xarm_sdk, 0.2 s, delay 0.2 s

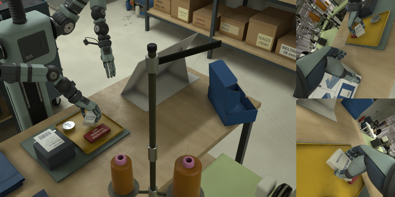R 529 -5 883, -1 1 -100, 83 55 0, 48, tips 13 9 104, 18 68 105, 4 69 105, -11 70 102. L 420 197 984, 0 1 -100, -88 47 1, 77, tips 12 6 105, 18 -84 105, 3 -84 105, -11 -85 102. Base. Camera 1447 -605 1808, -54 57 -61, 73 68 -1
right.set_servo_cartesian([528.7, -5.2, 883.0, -179.9, -1.0, 123.7])
right.set_gripper_position(502)
right.move_thumb(12.5, 8.6, 104.4)
right.move_index(17.8, 68.5, 105.0)
right.move_middle(3.7, 69.1, 105.3)
right.move_ring(-10.6, 69.5, 101.8)
left.set_servo_cartesian([419.8, 197.1, 983.8, 179.5, 0.3, -118.0])
left.set_gripper_position(815)
left.move_thumb(12.3, 5.6, 104.7)
left.move_index(18.0, -84.3, 105.2)
left.move_middle(3.0, -84.2, 105.2)
left.move_ring(-10.6, -84.6, 102.4)
base.move(0.0, 0.0, 0.0)

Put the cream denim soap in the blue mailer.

right.set_servo_cartesian([560.7, -15.2, 882.5, -179.9, -0.7, 105.8])
right.set_gripper_position(344)
right.move_thumb(12.7, 20.7, 103.3)
right.move_index(17.6, 61.3, 104.2)
right.move_middle(3.9, 65.2, 104.8)
right.move_ring(-10.5, 68.4, 101.8)
left.set_servo_cartesian([420.0, 197.0, 983.8, 179.5, 0.3, -118.0])
left.set_gripper_position(816)
left.move_thumb(12.4, 5.7, 104.7)
left.move_index(17.9, -84.5, 105.3)
left.move_middle(3.0, -84.4, 105.2)
left.move_ring(-10.6, -84.8, 102.4)
base.move(0.0, 0.1, 0.0)
